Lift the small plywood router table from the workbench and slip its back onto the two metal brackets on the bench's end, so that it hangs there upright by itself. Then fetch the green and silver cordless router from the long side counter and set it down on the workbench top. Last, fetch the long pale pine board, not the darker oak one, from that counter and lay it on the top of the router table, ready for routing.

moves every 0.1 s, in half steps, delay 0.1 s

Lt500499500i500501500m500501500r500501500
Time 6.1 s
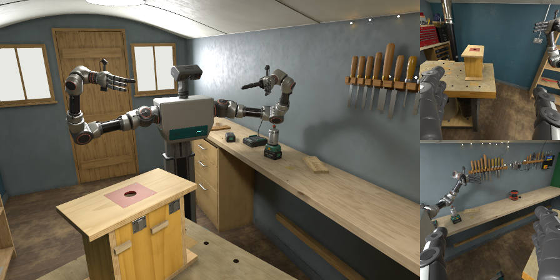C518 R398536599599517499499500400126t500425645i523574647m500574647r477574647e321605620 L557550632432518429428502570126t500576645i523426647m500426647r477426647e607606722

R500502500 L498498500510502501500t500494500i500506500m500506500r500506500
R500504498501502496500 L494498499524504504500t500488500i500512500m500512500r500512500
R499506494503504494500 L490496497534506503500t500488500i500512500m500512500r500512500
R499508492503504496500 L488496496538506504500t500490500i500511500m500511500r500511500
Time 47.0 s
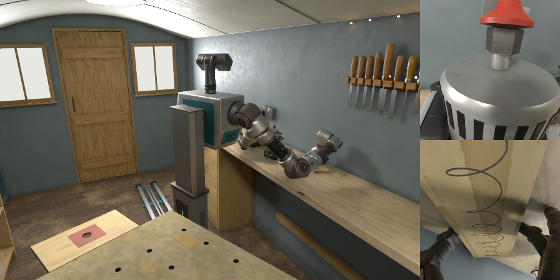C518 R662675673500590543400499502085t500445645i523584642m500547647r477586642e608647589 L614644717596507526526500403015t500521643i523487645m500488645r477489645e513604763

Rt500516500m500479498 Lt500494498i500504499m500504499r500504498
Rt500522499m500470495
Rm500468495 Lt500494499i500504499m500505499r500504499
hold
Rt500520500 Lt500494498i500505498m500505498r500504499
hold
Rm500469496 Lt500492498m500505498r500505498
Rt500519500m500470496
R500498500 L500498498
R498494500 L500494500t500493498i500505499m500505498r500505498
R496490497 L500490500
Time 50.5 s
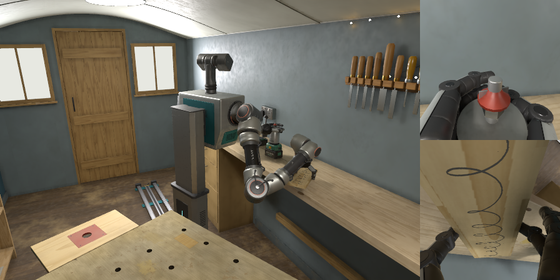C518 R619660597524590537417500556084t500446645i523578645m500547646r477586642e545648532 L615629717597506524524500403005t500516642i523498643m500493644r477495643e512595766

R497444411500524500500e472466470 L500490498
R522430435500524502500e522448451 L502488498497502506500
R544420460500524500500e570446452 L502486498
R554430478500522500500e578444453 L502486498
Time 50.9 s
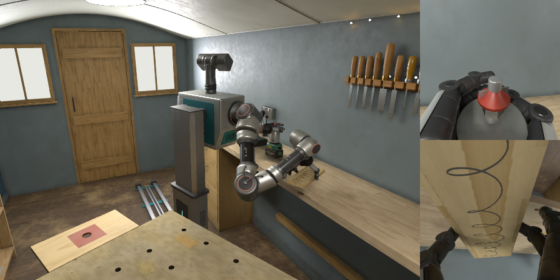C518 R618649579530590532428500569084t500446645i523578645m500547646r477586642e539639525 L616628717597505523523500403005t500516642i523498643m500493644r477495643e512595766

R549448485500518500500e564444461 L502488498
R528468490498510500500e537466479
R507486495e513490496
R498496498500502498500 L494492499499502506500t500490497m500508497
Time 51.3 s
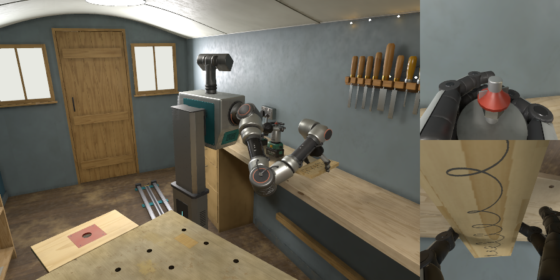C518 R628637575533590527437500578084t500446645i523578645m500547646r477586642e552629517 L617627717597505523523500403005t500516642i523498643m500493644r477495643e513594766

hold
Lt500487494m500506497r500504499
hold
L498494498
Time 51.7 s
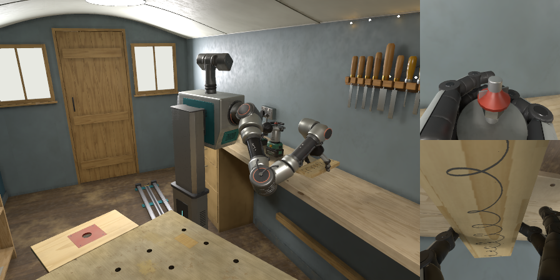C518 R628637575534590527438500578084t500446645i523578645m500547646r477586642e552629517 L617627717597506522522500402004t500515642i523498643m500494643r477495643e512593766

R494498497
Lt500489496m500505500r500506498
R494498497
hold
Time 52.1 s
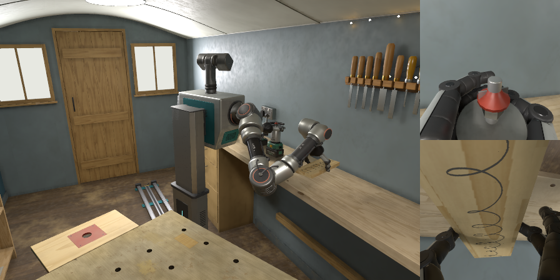C518 R628637575534590527438500578084t500446645i523578645m500547646r477586642e552629517 L617627716597506522522500402003t500514641i523498643m500493643r477494643e512593766

hold
L498500500m500508497
L496506499
L496508497
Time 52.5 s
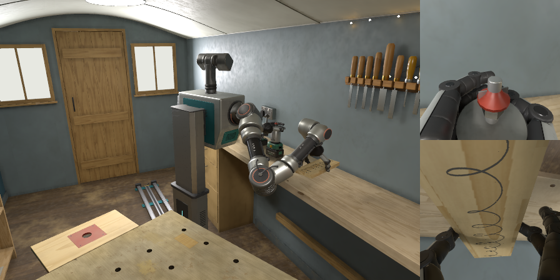C518 R628637575534590527438500578084t500446645i523578645m500547646r477586642e552630517 L617628717597506522522500402005t500514641i523498643m500492644r477494643e512594766

L496506497
L498506498
L498504498
L496502497
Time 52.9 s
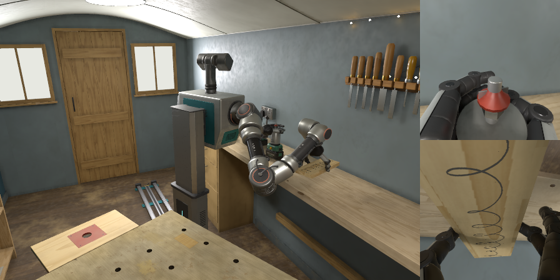C518 R628637575534590527438500578084t500446645i523578645m500547646r477586642e552630517 L617631716597505522522500402004t500515641i523498643m500493644r477494643e513596766

L496508499499500504500t500492497m500505499r500505499
Lt500497499m500501500r500502500
Lt500501500i500499500m500499500r500499500
Li500498500m500499500r500499500
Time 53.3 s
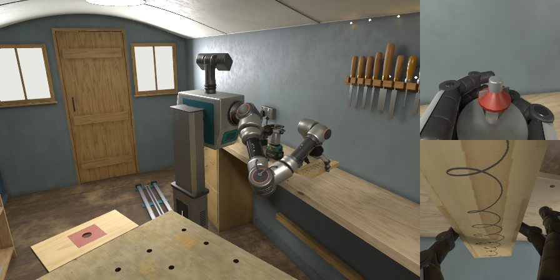C518 R628637575534590527438500578084t500446645i523578645m500547646r477586642e552629517 L616631715597506522522501402006t500516641i523498643m500492644r477494644e513596765

Lt500501500i500497500m500498500r500498500
R500496502 L499506506498500502500i500497501m500498500r500498500
Lt500505500i500491501m500492500r500491500
Lt500514502i500479503m500485502r500485502
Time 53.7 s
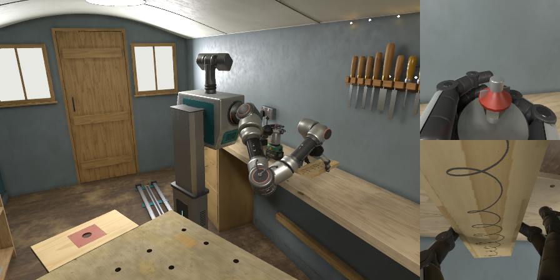C518 R628637575534590527438500578084t500446645i523578645m500547646r477586642e552629517 L616631715597506522523500403012t500519642i523495643m500490644r477491644e513596765

Lt500523502i500479503m500477502r500478502
Lt500524502i500480503r500481503
Lt500520501i500487501m500489501
L499506506t500514500i500492500
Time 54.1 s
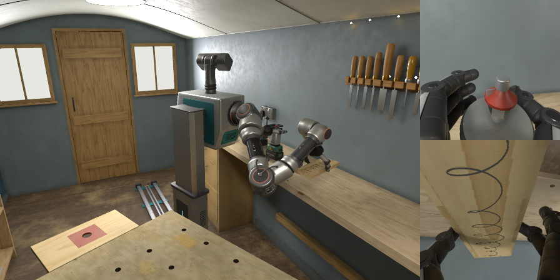C518 R628637575534590527438500578084t500446645i523578645m500547646r477586642e552629517 L616631716597507522523500403055t500541644i523473646m500469646r477470646e513596765

Lt500508500i500495500
Lt500503500m500499500
Lt500498501r500499500
Lt500495501
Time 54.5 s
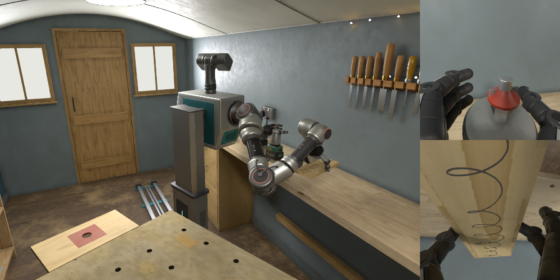C518 R628637575534590527438500578084t500446645i523578645m500547646r477586642e552629517 L616631716597507522522500403067t500551644i523466646m500467647r477467647e513596765

Lt500493501
Lt500492501
Lt500492500
Lt500492500
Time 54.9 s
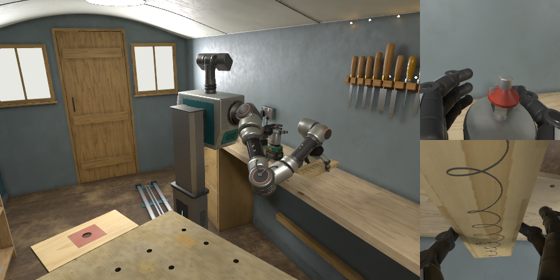C518 R628637575534590527438500578084t500446645i523578645m500547646r477586642e552629517 L616631716597507523523500403062t500546645i523466646m500466646r477466647e513596765

Lt500493500
Lt500494500
Lt500495500
Lt500495500
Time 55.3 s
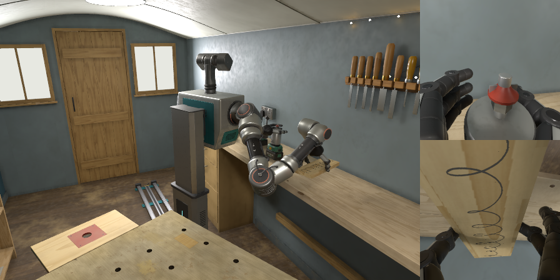C518 R628637575534590527438500578084t500446645i523578645m500547646r477586642e552629517 L616631715597507523523500403056t500540645i523466646m500466646r477466647e513596765

hold
Lt500497500
Lt500498500
L499508506
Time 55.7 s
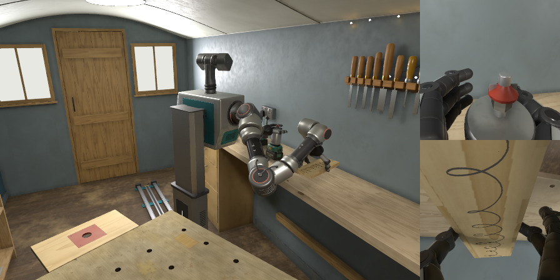C518 R628637575534590527438500578084t500446645i523578645m500547646r477586642e552629517 L616631715597507523523500403054t500538645i523466646m500466646r477466647e513596765

L500514500t500499500
L501522492
L501536492t500500499
L503546496t500501500
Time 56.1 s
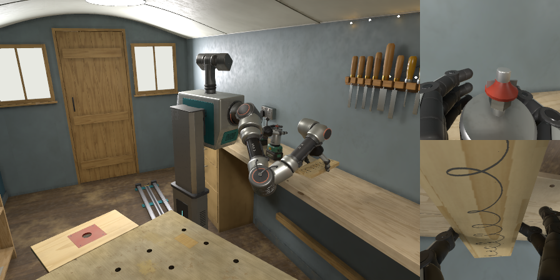C518 R628637575534590527438500578084t500446645i523578645m500547646r477586642e552629517 L616633714597507522522499403054t500538645i523466646m500466646r477466647e514598764

L502550502
L501548504
L499538506e503512494
L499528508
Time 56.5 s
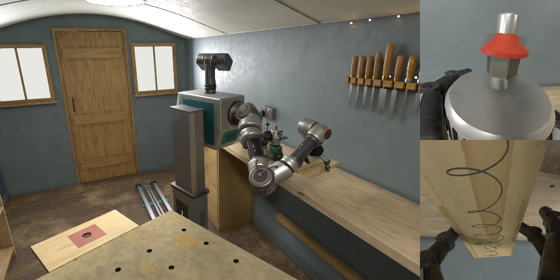C518 R628637575534590527438500578083t500446645i523578645m500547646r477586642e552629517 L617642713597507522522499403055t500539645i523466646m500466646r477466647e515603762

L503518509
Lt500501500
hold
hold
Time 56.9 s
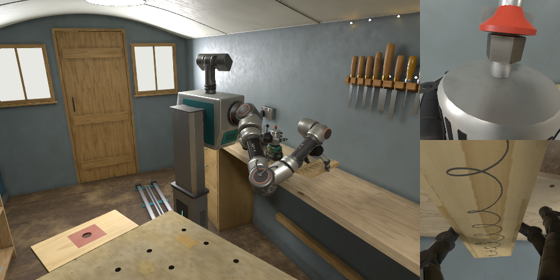C518 R628637575534590527438500578083t500446645i523578645m500547646r477586642e552630517 L617644713597507522523499403056t500540645i523466646m500466646r477466647e515604761

L495508505i500505500m500505500r500505500
L489508504i500510500m500511500r500511500
L488508502i500512500m500512500r500512500
L488508502i500512500m500512500r500513500
L492504501i500512500m500512500r500512500
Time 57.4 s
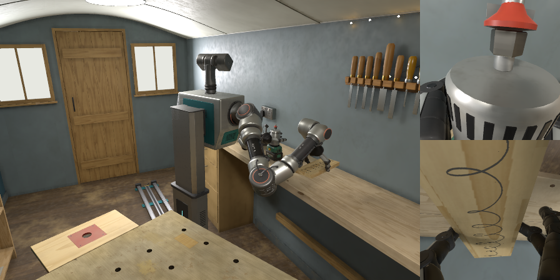C518 R628637575534590527438500578083t500446645i523578645m500547646r477586642e552630517 L615644713597507523523500403048t500540645i523474647m500474647r477475647e514604762

Lt500496500i500499500m500499500r500500499
Lt500490499i500500499m500501499r500501499
Lt500489499i500500499m500500499r500501499
Lt500490499i500503499m500503499r500503499
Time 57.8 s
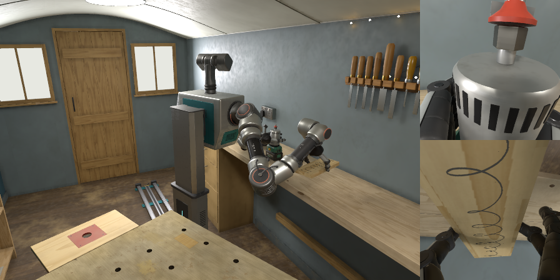C518 R628637575534590527438500578083t500446645i523578645m500547646r477586642e552630517 L614645713597507522522500403039t500537645i523480646m500480646r477481646e514604762

Lr500503499
Lt500495500i500503500m500503500r500503500
Lt500498500
Lt500498500i500502500m500503500r500502500
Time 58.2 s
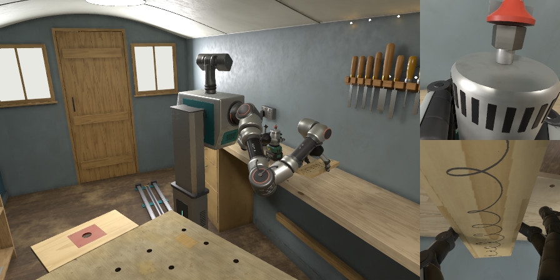C518 R628637575534590527438500578083t500446645i523578645m500547646r477586642e552630517 L614645713597507522522500403028t500529644i523483646m500483646r477484645e514605762

Lt500498500i500503500m500503500r500503500
hold
Lt500498500m500502500
Lt500497500i500502500m500502500r500502500
Lt500496500i500503500m500502500r500503500
Lt500495499m500503499r500503499
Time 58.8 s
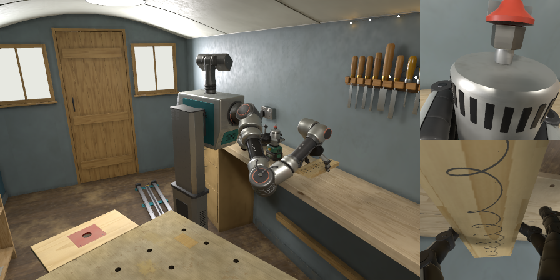C518 R628637575534590527438500578083t500446645i523578645m500547646r477586642e552630517 L614645713597507522522500403022t500526644i523486646m500487646r477488646e514605762

Lt500494498i500504499m500503499r500504499
Lt500493498i500504499m500504499r500504499
Lt500493498
Lt500493499i500503500m500503500r500503500
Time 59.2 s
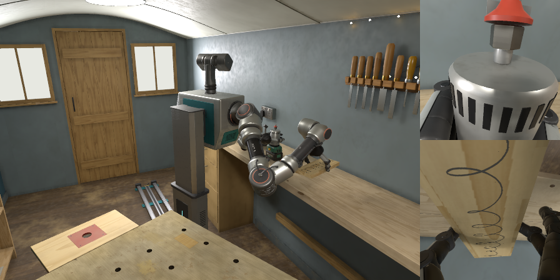C518 R628637575534590527438500578083t500446645i523578645m500547646r477586642e552630517 L614645713597507522522500403015t500523643i523490645m500490645r477492645e514605762

Lt500493498i500503499m500503499r500503499
Lt500492498i500503499m500503499r500504498
Lt500492498i500503499m500503499r500505498
Lt500491498
Lt500490497
Li500503499m500503499r500504499
hold
Lt500489497r500505499
L499498504
L499496504t500487496i500503499m500504499r500506498
L499492504
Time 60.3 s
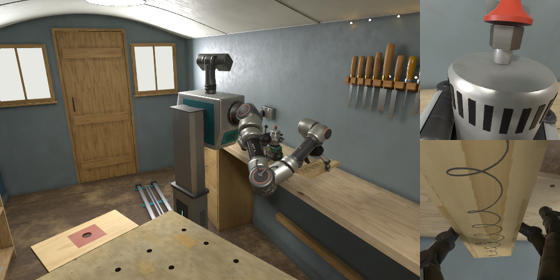C518 R628637575534590527438500578083t500446645i523578645m500547646r477586642e552630517 L614645713597507522523500403008t500520642i523494644m500494644r477494645e514605762

L499490504t500486495i500504499r500508497
L497486504
L498482502t500485495i500505499m500505498r500508497
L498478498
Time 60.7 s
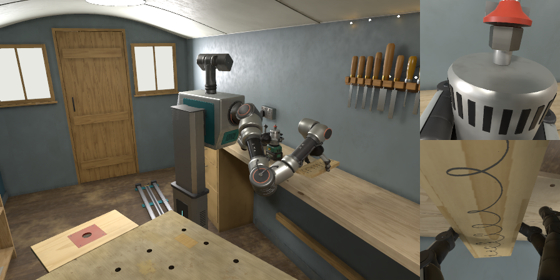C518 R628637575534590527438500578083t500446645i523578645m500547646r477586642e552630517 L614644714597506522522500403007t500519642i523494644m500494644r477494644e514605762

L499480496
L498480498
L498486500499500506500
L498492500499500508500
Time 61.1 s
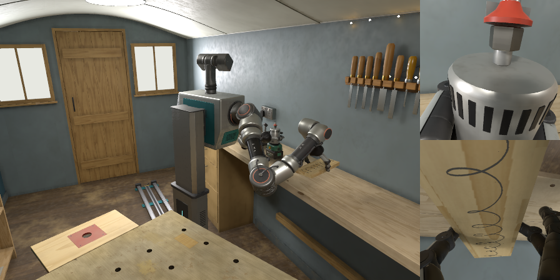C518 R628637575534590527438500578083t500446645i523578645m500547646r477586642e552630517 L614641713597505522522500402006t500519642i523494644m500495643r477495644e514603763

L496494497
hold
L496488497497500506500
L498482500
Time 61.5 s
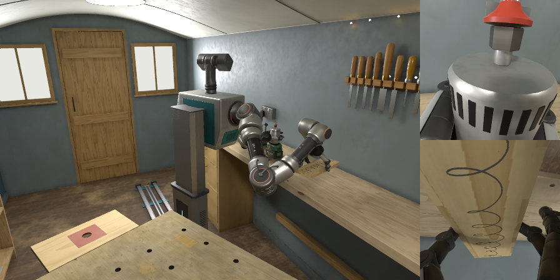C518 R628637575534590527438500578083t500446645i523578645m500547646r477586642e552630517 L614641713597507522522500402006t500519642i523494644m500495643r477495644e514603763

L500474502t500485494i500505497m500505498
L501468504
L501460506
L501452506i500503500
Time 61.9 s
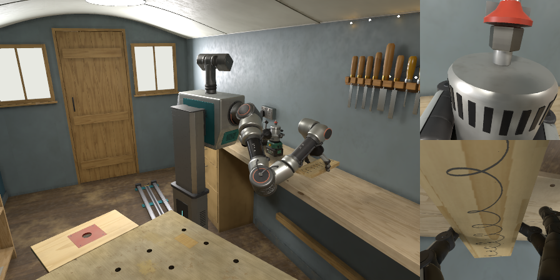C518 R628637575534590527438500578083t500446645i523578645m500547646r477586642e552630517 L615637714597507522522500402005t500518642i523496643m500495643r477495644e514600764

L501448506
L503446507
L501458504
L500474502
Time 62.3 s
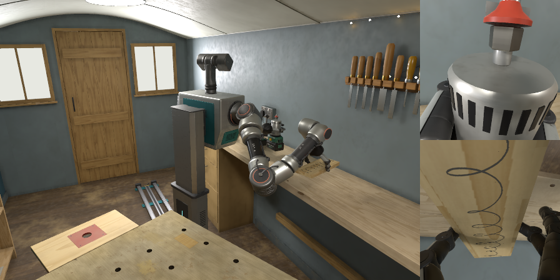C518 R628637575534590527438500578083t500446645i523578645m500547646r477586642e552630517 L616627716597507522522500402005t500518642i523494644m500495643r477495644e513594766

hold
L496494499
L496494499
hold
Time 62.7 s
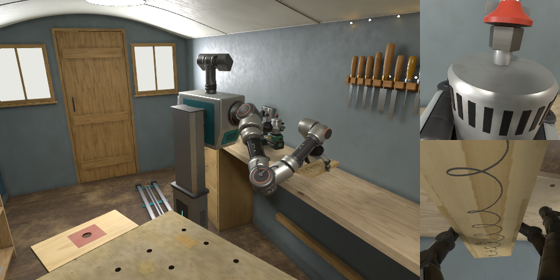C518 R628637575534590527438500578083t500446645i523578645m500547646r477586642e552630517 L616626716597507522522500402005t500518642i523494644m500495643r477495644e512593766

hold
L494492499
hold
hold
L496492497
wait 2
B500500498
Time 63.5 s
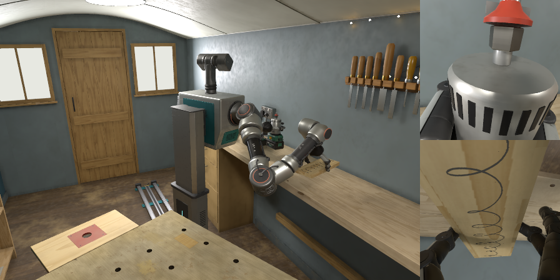C518 R628637575534590527438500578083t500446645i523578645m500547646r477586642e552630517 L616626716597507522522500402005t500518642i523494644m500495643r477495644e512593767

B500500494
B500500488
B500499483
B500499478
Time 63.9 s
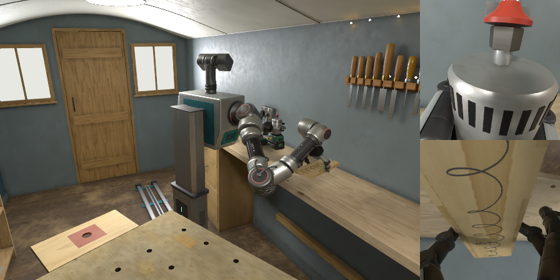C518 R627637573535590526439500579083t500446645i523578645m500547646r477586642e550630516 L617626714598507520520500402005t500518642i523494644m500495643r477495644e515593766

B500499473
B500499469
L496492499 B499498464
B499498459
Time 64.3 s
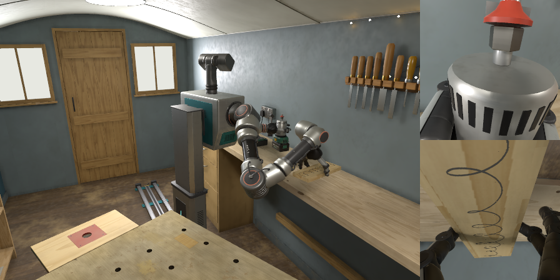C518 R622637562537590524446500584083t500446645i523578645m500547646r477586642e541630511 L624626703599507512512500401005t500518642i523494644m500495643r477495644e526593763

B500498455
B500498451
B500497447
B500496443
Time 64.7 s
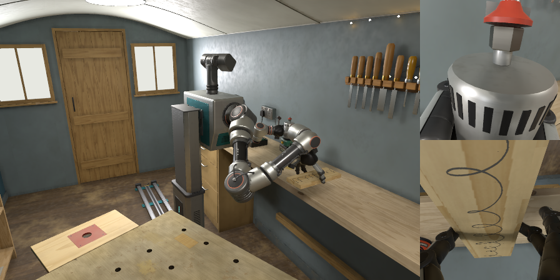C518 R612637543540590519457500590083t500446645i523578645m500547646r477586642e524630504 L632626683600507499499500400005t500518642i523494644m500495643r477495644e543593756

B499496439
B500496435
B501496432
B500495430
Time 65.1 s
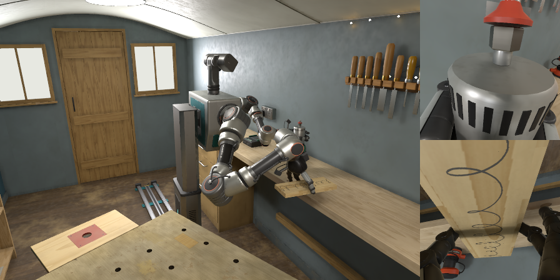C518 R594637520542590511475500597083t500446645i523578645m500547646r477586642e501630499 L640626654598507481481500402005t500518642i523494644m500495643r477495644e566593743

Li500505498m500504500r500508497 B501495427
B502495424
B501495421
Lm500506498 B502494420
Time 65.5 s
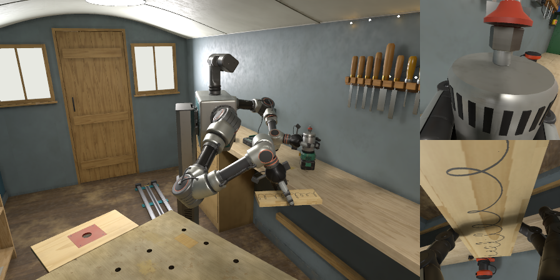C518 R569637498544590501497500600083t500446645i523578645m500547646r477586642e473630497 L643626619591507459459500409006t500518642i523495644m500495644r477495644e590593721

B503494418
L496492501501500506500 B503494417
B503494416
L495492503501500504500 B504494415
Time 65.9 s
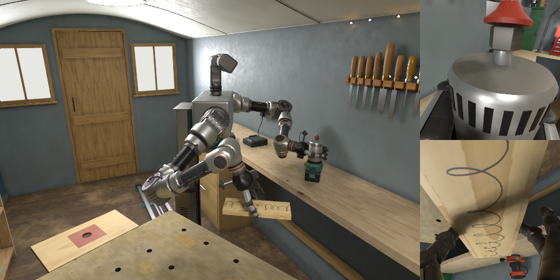C518 R536637480543590491522500598083t500446645i523578645m500547646r477586642e443630503 L637626578578507438438500422006t500518642i523495643m500495644r477495644e612593691

L495492503501500504500 B504495414
L497494504501500504500 B504495414
L495492503 B505495414
L495492503i500503499 B506495414
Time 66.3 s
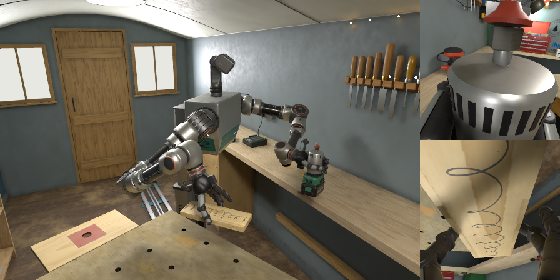C518 R498637471539590480546500589083t500446645i523578645m500547646r477586642e414630517 L622626540560507420420499440006t500518642i523495643m500495644r477495644e626593655

B506496415
L497494504503500505500 B506496416
L497492504501500504500 B506496417
B506497419
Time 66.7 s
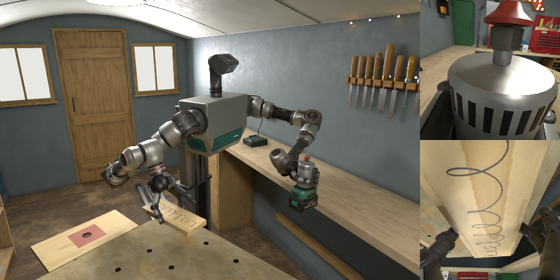C518 R460637472532590471568500574083t500446645i523578645m500547646r477586642e391630538 L598626506537507407407498463006t500518642i523495643m500495644r477495644e631593617

B505498421
B505498423
B505499425
L499492506i500503500m500507497 B505499428
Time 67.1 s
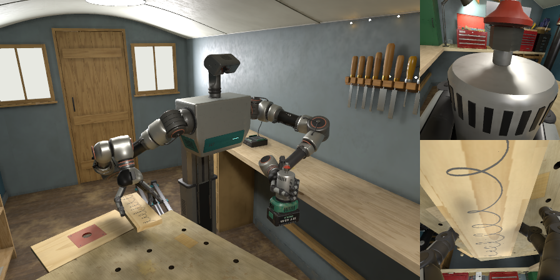C518 R427637482524590464583500555083t500446645i523578645m500547646r477586642e376630563 L568626482513506401401498486006t500518642i523495643m500495644r477495644e627593581

B504499430
L499492504504500501500 B504500433
B504500437
B504500441
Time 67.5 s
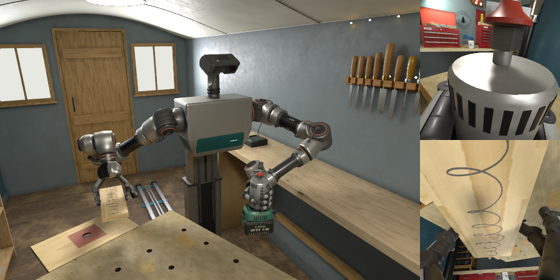C518 R400637498516590459593500536083t500446645i523578645m500547646r477586642e368630589 L539626468492506400400498508005t500518642i523494644m500496643r477495644e618594552

B503500445
L501494504i500505498m500505498 B502500449
B502500453
B502500456
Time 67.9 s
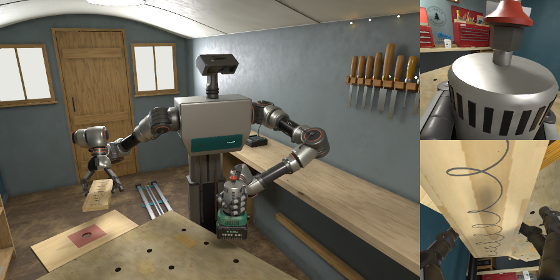C518 R383637515509590457598500520083t500446645i523578645m500547646r477586642e366630609 L514626462475505403403498525005t500518642i523494644m500496643r477495644e606594531

L501492504505500497500 B502501461
L501492504507500497500 B501501466
B501500471
B501500475
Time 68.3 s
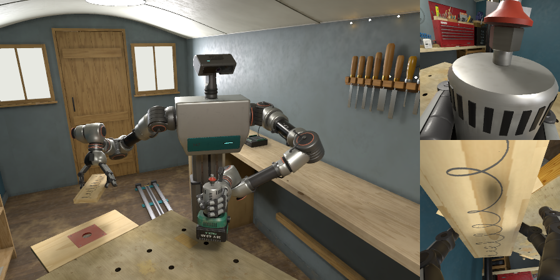C518 R372637529503590456600500508083t500446645i523578645m500547646r477586642e367630625 L495626460464506407407499536005t500518642i523495644m500496643r477495644e595593518

L499494504505500497500 B501500480
B501500486
B500501491
L504492503 B500500495
